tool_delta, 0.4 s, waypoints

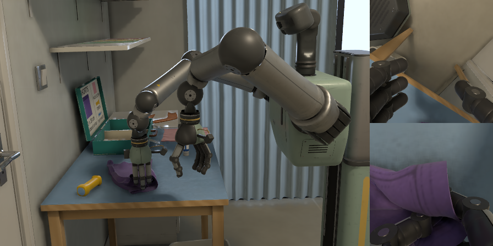R -170 543 1313, 1 100 4, 16 4 -99, 0, tips 0 4 138, 23 -6 140, 0 18 149, -23 -8 140. L 2 420 1110, -3 100 0, -82 -3 -57, 54, tips 0 37 145, 23 -35 147, 0 -35 147, -23 -35 147. Base. Camera 1352, -1 24 97, 100 3 0

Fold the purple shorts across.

R501502501500500500502t500481506i500520506m500495497r500521507 L500500500500500500499t500500500i500500500m500500500r500500500 B500500500
